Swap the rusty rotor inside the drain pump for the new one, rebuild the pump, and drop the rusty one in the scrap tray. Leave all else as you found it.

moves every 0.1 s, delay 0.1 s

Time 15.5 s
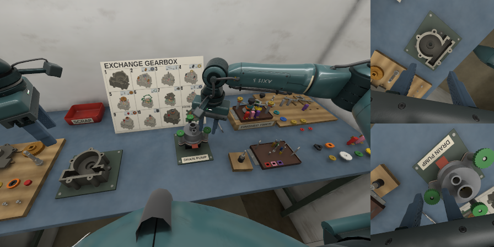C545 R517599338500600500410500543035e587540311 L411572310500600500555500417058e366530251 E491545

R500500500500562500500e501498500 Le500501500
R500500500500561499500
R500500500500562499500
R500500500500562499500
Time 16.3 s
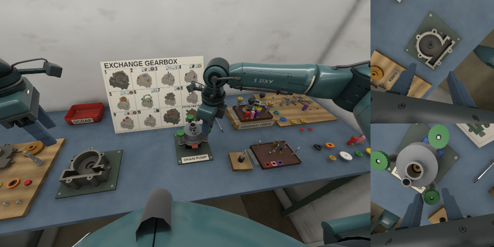C545 R517599338499600500560500580035e587540311 L411572310500600500555500417058e366531251 E491545

R500501499500561499500
R500499500500562499500
R500499500500562499500e499497500
R500500500500562500500 Le500500499
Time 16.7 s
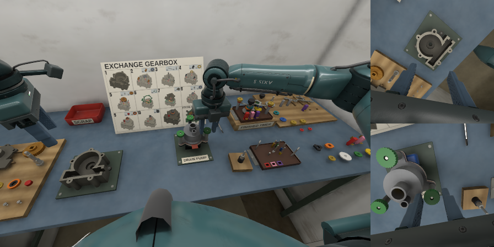C545 R517599338500600500600500505035e587540311 L411573310500600500555500417058e366531251 E491545

R500500500500561500500
R500499500500562500500
R500501499500562499500
R500500500499562499500
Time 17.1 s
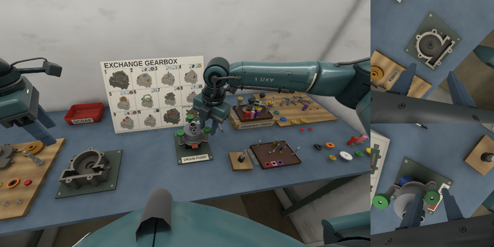C545 R517598338500600500567501426035e587538311 L411572310500600500555500417058e366530251 E491545

R500500500499557499500
R500500500500537500500
R500500500500515500500
R500500500
